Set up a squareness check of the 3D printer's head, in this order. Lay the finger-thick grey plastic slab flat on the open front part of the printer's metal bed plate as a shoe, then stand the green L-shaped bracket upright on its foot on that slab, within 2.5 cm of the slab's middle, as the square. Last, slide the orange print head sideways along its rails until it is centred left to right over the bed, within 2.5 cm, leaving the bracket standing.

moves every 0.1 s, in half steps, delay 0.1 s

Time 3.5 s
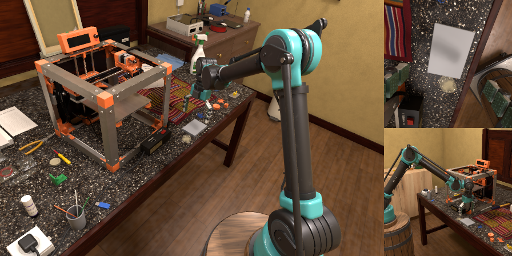C539 R527671484495600493580499440116

hold
R501494497
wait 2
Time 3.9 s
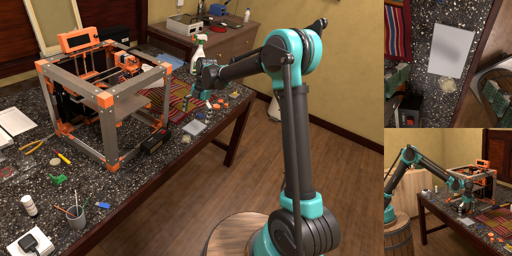C539 R527671484495600493580499440116

R502498499501500502494
R502508499
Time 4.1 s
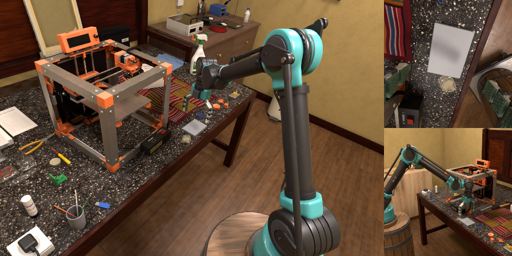C539 R527671484495600493580499440116

R503522503500500500482
R504542505
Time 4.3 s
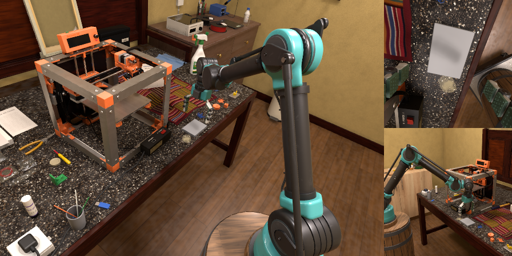C539 R528671484494600493580500440116

R505556507500502500479
R504556505
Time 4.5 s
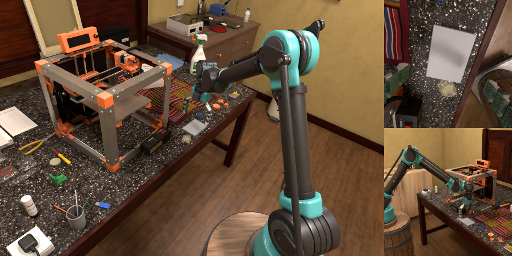C539 R528676485495600493580500440113

R503546501
R502532499
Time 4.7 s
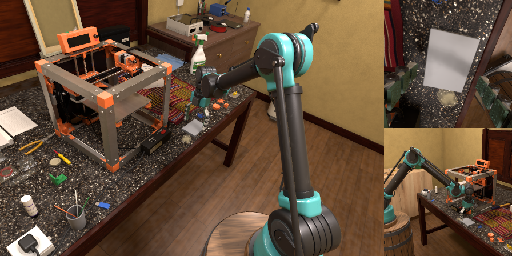C539 R528681486494600493580500439097

R502518499
hold
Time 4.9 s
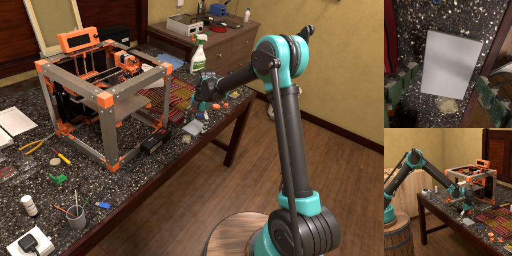C539 R528687486494600493580500439095

hold
R499496498502500499473
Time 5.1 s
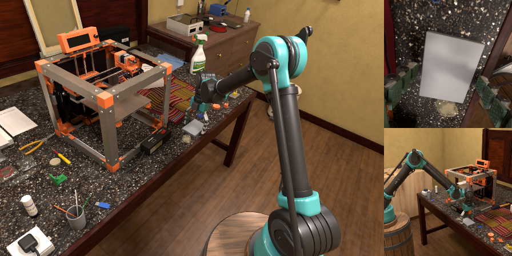C539 R528688486494600493580500439095

hold
hold
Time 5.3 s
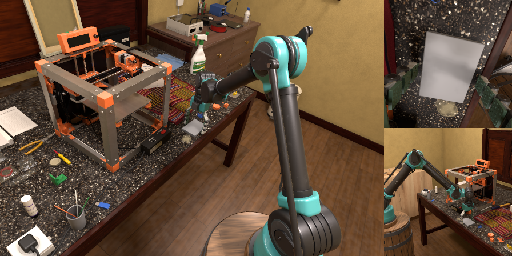C539 R528688486495600493580500439095

hold
hold
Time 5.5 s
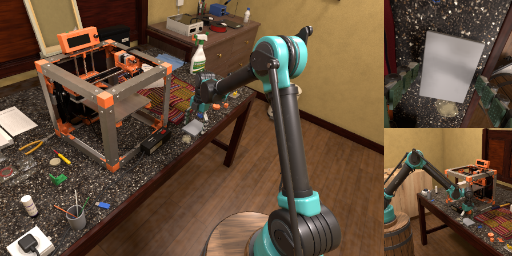C539 R528688486495600493580500439090

hold
hold
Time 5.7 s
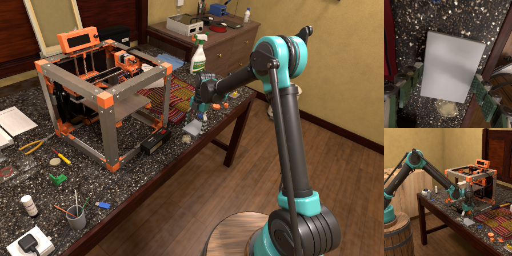C539 R528688486495600493580500439079

hold
R501488497
R501476497
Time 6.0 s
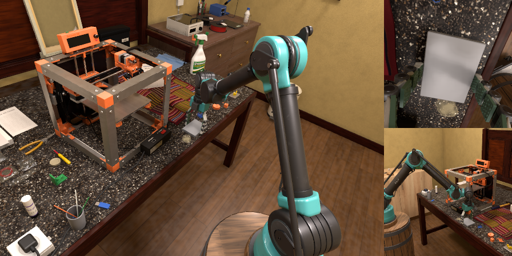C539 R528688486495600493580500439079

R500454494500504500500
R496434489501510502500
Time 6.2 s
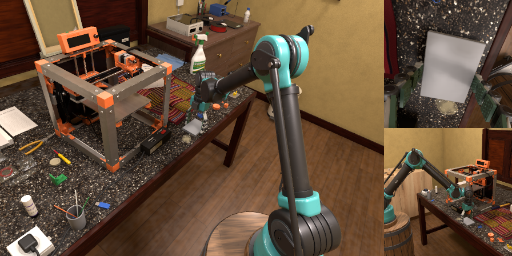C539 R528686486495600493580500439079

R492414477503516503500
R491402469504522505500
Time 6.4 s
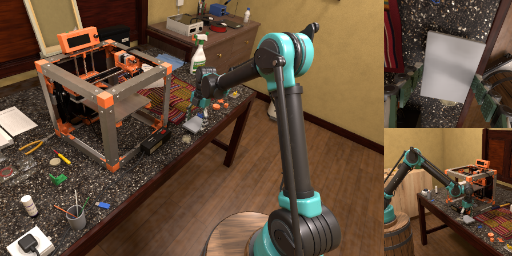C539 R528681485495600493578500438079

R490398461505526507500
R488398460505526507500
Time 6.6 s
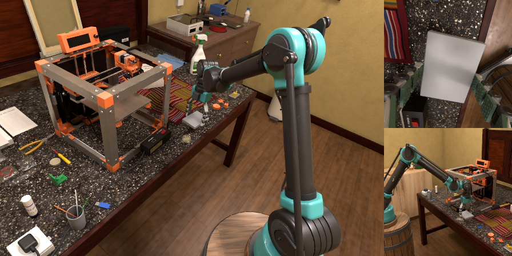C539 R527669482492600496572502431079

R485398457505526507500
R484400455503526508500
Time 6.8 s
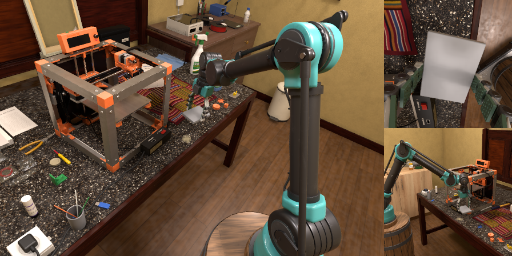C539 R526659478490599498565505424079

R484400455503528508500
R482400455503528508500
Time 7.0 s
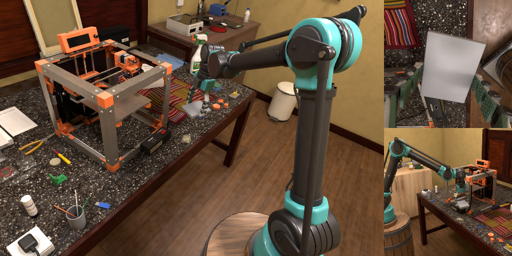C539 R524648473487599500557508418079

R480400454501526508500
R478402455501526510500
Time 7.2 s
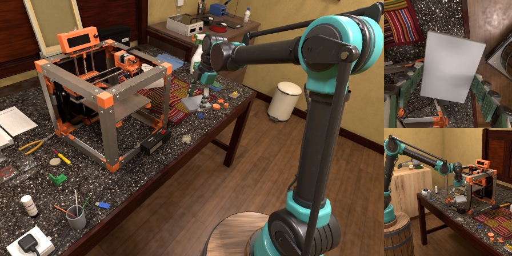C539 R522638469485599503548510413079

R474402456501526510500
R469402456501526510500
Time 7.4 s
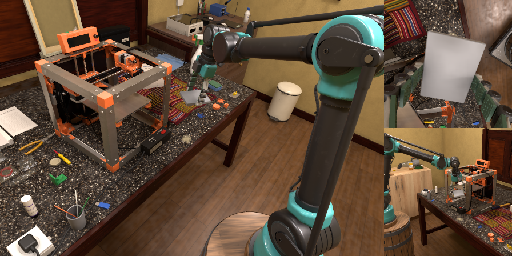C539 R520627464482598505539511409079

R462406458501526510500
R455408463501526510500
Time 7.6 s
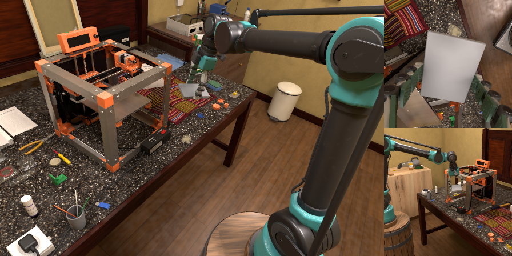C539 R517617459480598507529513405079

R442414468500526511500
R433420473500526511500
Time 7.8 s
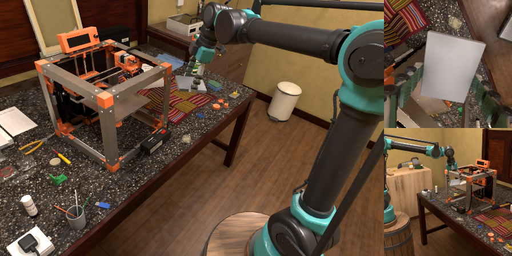C539 R512607456477597510519515403079

R419430482500526511500
R411442487500526513500
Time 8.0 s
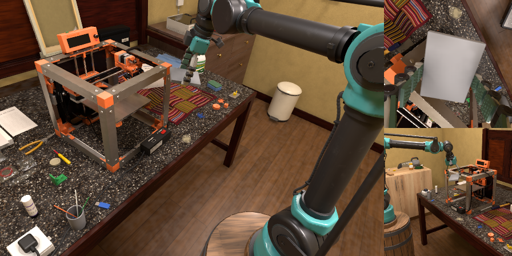C539 R505599453475596512509515402079

R402454494498526513500
R397462498498526513500
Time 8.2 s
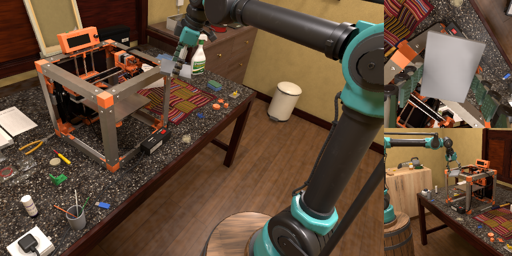C539 R496593451473595514499515401079

R394470501498524513500
R393478502498524513500
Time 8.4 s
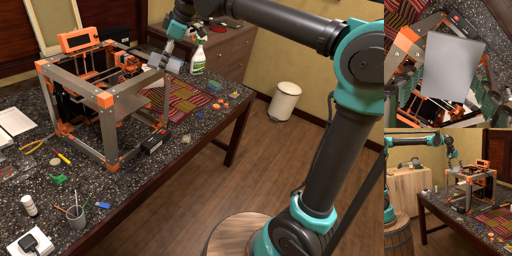C539 R485589451470594516489514402079

R391486505499524515500
R391492505499524515500
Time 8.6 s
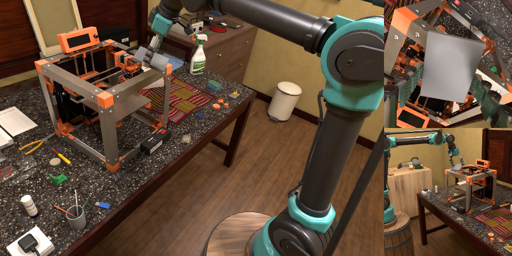C539 R473586452468593519479512403079

R393500504496524514500
R393506504496524514500
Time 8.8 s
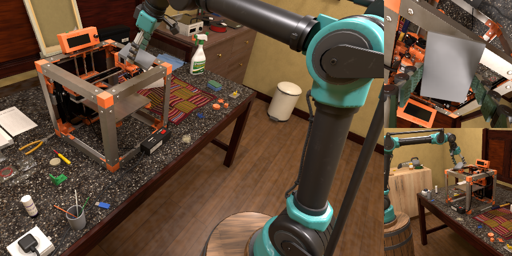C539 R465586452466592520472511405079

R399514504496524514500
R411518502498522513500
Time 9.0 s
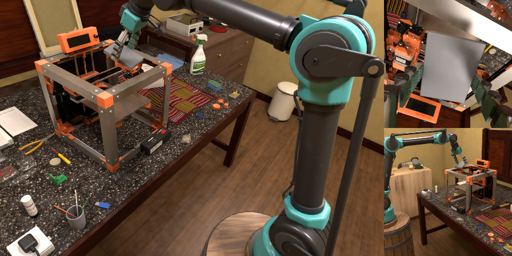C539 R450586453463590523461507408079

R434518500500514511500
R460512499498508507500
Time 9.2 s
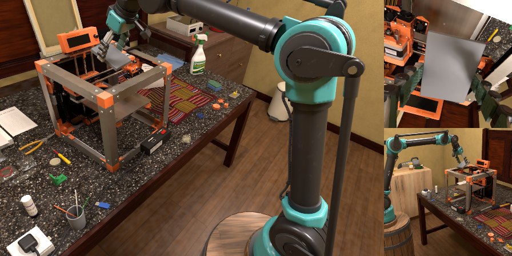C539 R440588453461589525453504412079

R483504500499504504500
hold
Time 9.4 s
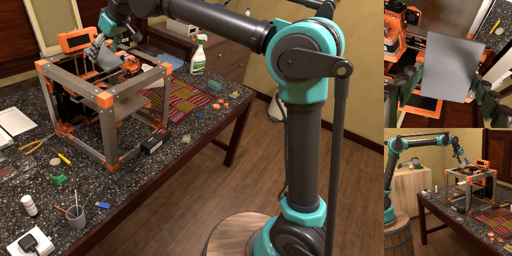C539 R435590453460588526450503414079

hold
hold
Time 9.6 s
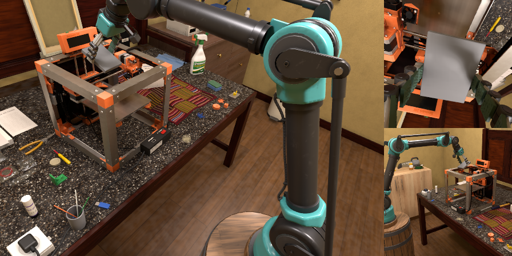C539 R434591453459587526449502414079

hold
R502496499
hold
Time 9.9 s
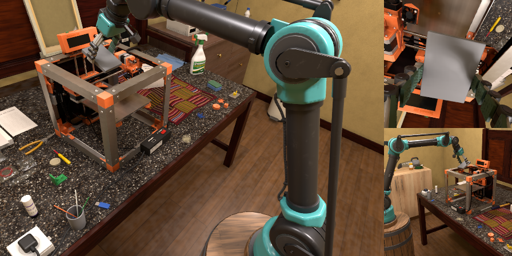C539 R435591453459587526449502414079

R504496499
hold
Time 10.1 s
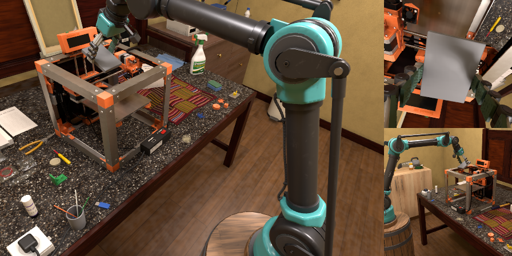C539 R434591453459587526449503414079

hold
hold
R508508497
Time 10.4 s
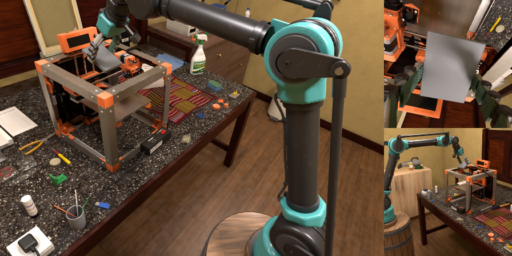C539 R435591453459587526449503414079

R513524493
R519544489
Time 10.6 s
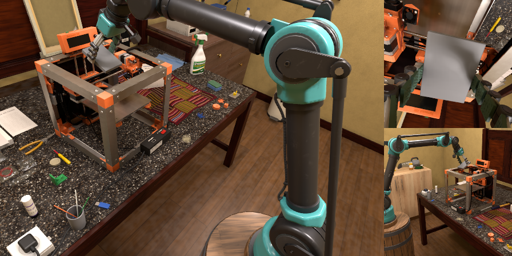C539 R435591453459587526449503414079

R523556488
R528560484
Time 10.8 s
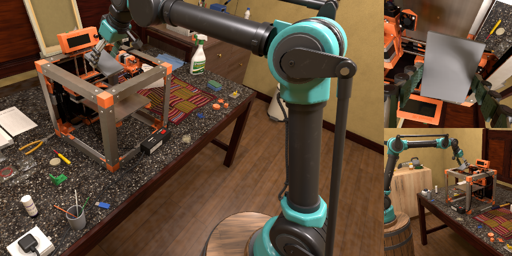C539 R437596452459587527449503414079

R531556480
R535550479
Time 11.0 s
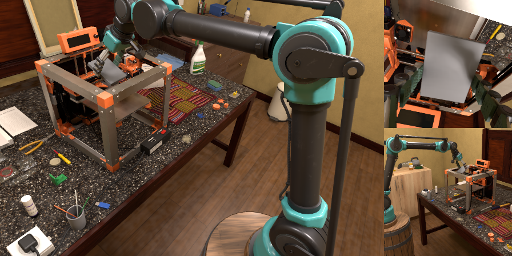C539 R438601451459587527449503414079

R533544480497500497500
R526536482492500490500
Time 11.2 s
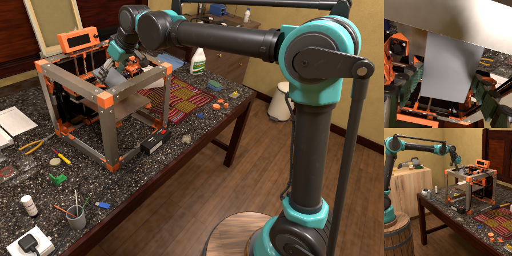C539 R443609449459587527449503414079

R517532488487500481500
R512532492484500472500
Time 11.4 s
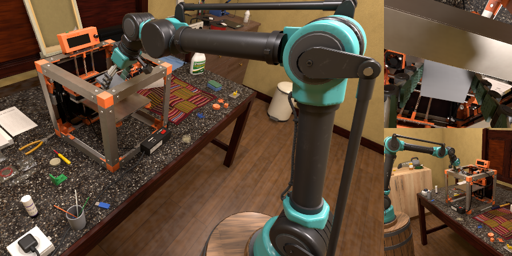C539 R445613447460588526449502414079

R507532495480500469500
R499538503481500471500
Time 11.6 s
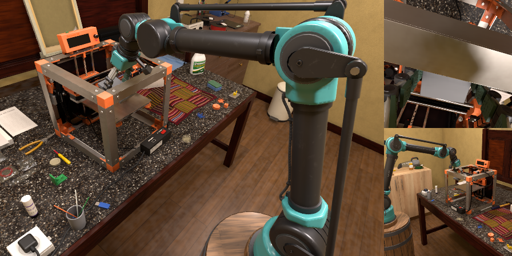C539 R447617446470593519450502414079

R493544509482500473500
R486550515486500477500
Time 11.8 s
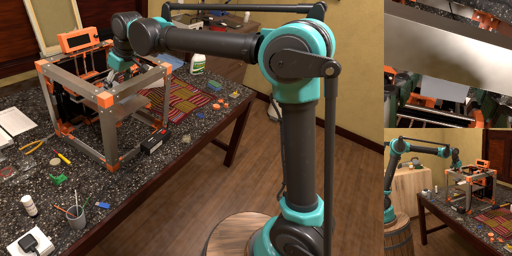C539 R447622446480597513450501414079

R481552519490500484500
R480552522495500491500
